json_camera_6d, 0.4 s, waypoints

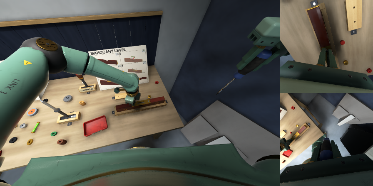R 353 -88 303, 2 58 82, 97 19 -16, 29. L -43 65 618, 0 58 82, 29 -78 55, 8. Base. Head -4 54. Camera 627, 0 -58 -81
{"right": {"position": [0.353, -0.088, 0.303], "rotation": [0.242, -0.794, 0.557, 0.970, 0.187, -0.156], "gripper": 0.029}, "left": {"position": [-0.043, 0.065, 0.618], "rotation": [-0.958, -0.233, 0.168, 0.288, -0.783, 0.551], "gripper": 0.008}, "base": [0.000, 0.000, 0.000], "head": [-0.063, 0.950]}

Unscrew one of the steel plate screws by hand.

{"right": {"position": [0.353, -0.088, 0.303], "rotation": [0.242, -0.795, 0.557, 0.970, 0.187, -0.156], "gripper": 0.000}, "left": {"position": [-0.042, 0.067, 0.619], "rotation": [-0.957, -0.234, 0.170, 0.290, -0.782, 0.552], "gripper": 0.023}, "base": [0.000, 0.000, 0.000], "head": [-0.064, 0.949]}
